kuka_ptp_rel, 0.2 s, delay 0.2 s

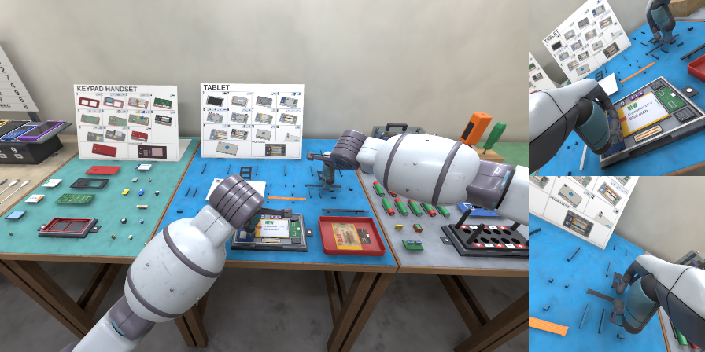R joints 107 40 -90 86 45 -60 69, 915 -190 15, 5 4 -100, 99 -16 4, 3, tips 24 41 133, 27 75 135, 9 54 93. L joints 59 20 -36 118 8 -99 43, 701 55 20, 4 1 -100, -100 -6 -4, 0, tips 25 -50 132, 28 -66 134, 8 -54 81. Torso joints 393. Base. Camera 237 3 556, 80 3 -60, 4 -100 0

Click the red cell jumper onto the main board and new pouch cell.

R: GRIP(2.7)
L: PTP_REL {A1 0.22, A2 -0.08, A3 0.11, A4 0.13, A5 0.12, A6 -0.36, A7 -0.09}
L: SET_thumb({thumb_x -0.3, thumb_y 3.3, thumb_z 2.6})
L: SET_index({index_x -0.2, index_y -3.0, index_z 2.1})
L: SET_middle({middle_x 0.0, middle_y -0.6, middle_z -1.0})
